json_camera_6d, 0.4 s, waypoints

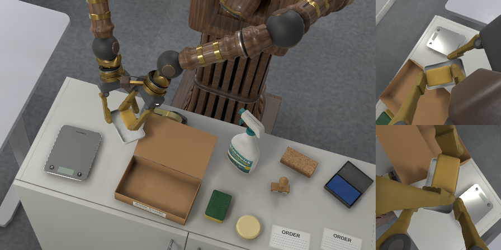R -190 -36 1584, 14 82 55, -89 34 -29, 67. L -160 -24 1527, -55 62 55, -46 -78 42, 52. Camera 1483, 8 -52 -85
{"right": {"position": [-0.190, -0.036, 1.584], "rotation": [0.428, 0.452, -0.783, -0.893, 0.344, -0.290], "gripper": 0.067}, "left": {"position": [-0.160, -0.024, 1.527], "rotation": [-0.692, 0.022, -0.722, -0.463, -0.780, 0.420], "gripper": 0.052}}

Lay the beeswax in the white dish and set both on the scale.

{"right": {"position": [-0.190, -0.036, 1.584], "rotation": [0.428, 0.451, -0.783, -0.893, 0.344, -0.290], "gripper": 0.059}, "left": {"position": [-0.162, -0.021, 1.535], "rotation": [-0.696, 0.019, -0.717, -0.457, -0.783, 0.423], "gripper": 0.048}}
